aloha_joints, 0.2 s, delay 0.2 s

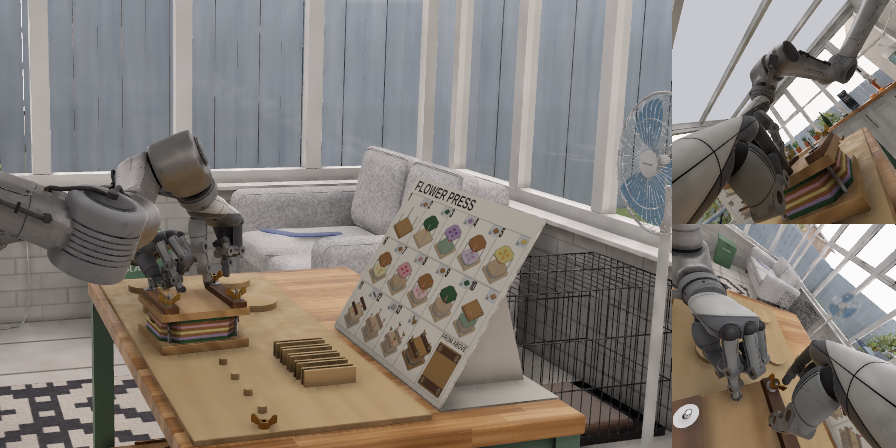R joints 65 26 -64 95 46 -66 34, 687 47 109, 6 -3 -100, 71 71 2, 26, tips 14 23 135, 16 82 135, 7 48 77, -11 43 70. L joints 23 38 -22 99 118 -39 -68, 634 76 81, 31 -73 -61, -23 56 -79, 0, tips 23 -48 87, 18 -52 135, 6 -47 81, -10 -43 72. Torso joints 737. Base. Camera 274 -1629 526, 34 92 -19, 94 -34 3
[0.398, 0.656, -0.385, 1.735, 2.053, -0.674, -1.191, 0.00, 0.023, -0.048, 0.087, 0.018, -0.052, 0.135, 0.006, -0.047, 0.081, -0.010, -0.043, 0.072, 1.136, 0.453, -1.116, 1.651, 0.795, -1.145, 0.592, 0.25, 0.014, 0.023, 0.135, 0.016, 0.082, 0.135, 0.007, 0.048, 0.077, -0.011, 0.043, 0.070, 0.737, 0.000, 0.000, 0.000]

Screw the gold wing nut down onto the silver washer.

[0.397, 0.649, -0.393, 1.719, 2.047, -0.679, -1.200, 0.00, 0.022, -0.048, 0.086, 0.023, -0.033, 0.126, 0.006, -0.047, 0.081, -0.011, -0.044, 0.072, 1.125, 0.492, -1.090, 1.675, 0.880, -1.138, 0.574, 0.25, 0.014, 0.022, 0.135, 0.016, 0.080, 0.135, 0.006, 0.047, 0.080, -0.011, 0.043, 0.071, 0.737, 0.000, 0.000, 0.000]
